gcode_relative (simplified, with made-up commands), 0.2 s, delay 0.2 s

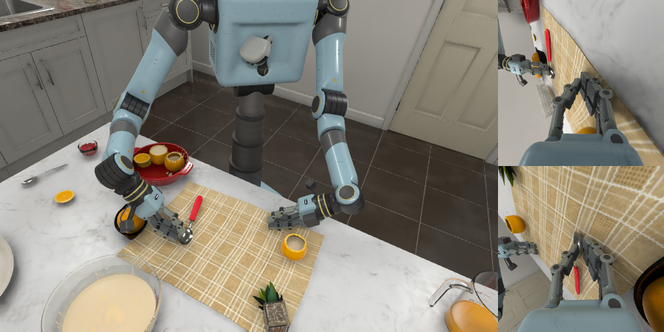R 514 -346 784, 32 55 -77, -24 -74 -63, 8. L 524 -90 774, -28 -80 -53, 18 50 -85, 0. Camera 1028 -346 1454, -72 25 -65, 27 96 7

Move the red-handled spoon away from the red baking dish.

T1 G91 G1 X-1.3 Y-2.1 Z4.6 A0.0 B0.0 C0.1 S26.0
